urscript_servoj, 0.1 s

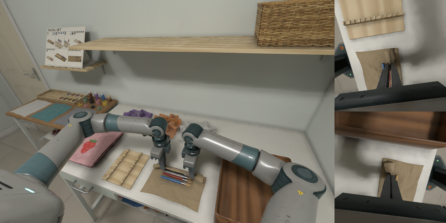R joints 80 28 -83 106 82 -95 -12, 568 -91 852, 0 0 -100, -100 1 0, 2. L joints 86 24 -91 104 86 -88 -11, 570 61 853, 0 0 -100, 100 -1 0, 8. Torso joints 642. Base. Camera 101 -190 1533, 77 33 -54, 36 -93 -7
servoj([1.3969, 0.4860, -1.4545, 1.8511, 1.4306, -1.6497, -0.2081]) # right
rq_move(251) # right
servoj([1.4999, 0.4240, -1.5920, 1.8120, 1.4924, -1.5357, -0.1950]) # left
rq_move(240) # left
set_torso([0.642])
set_base([0.000, 0.000, 0.0000])

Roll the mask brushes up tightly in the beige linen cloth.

rq_move(252) # right
servoj([1.4999, 0.4240, -1.5918, 1.8108, 1.4936, -1.5363, -0.1957]) # left
